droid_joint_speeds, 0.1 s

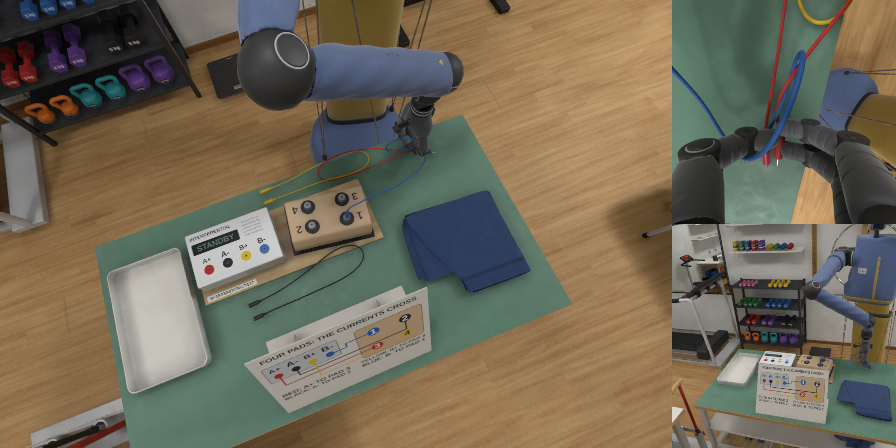R joints 83 3 -125 113 -59 -20 -5, 462 94 29, -1 0 -100, -93 -37 1, 0, tips 0 -17 159, 15 1 159, -15 8 161. Torso joints 928. Base. Camera 1032 -166 1047, -30 0 -95, 9 100 -3

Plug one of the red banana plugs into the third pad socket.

[0.02, 0.02, 0.02, 0.02, -0.02, 0.02, 0.01, 1.00, 0.000, 0.000, 0.000, 0.000, 0.000, 0.000, 0.000, 0.000, 0.000, 0.001, 0.000, 0.000, 0.00]
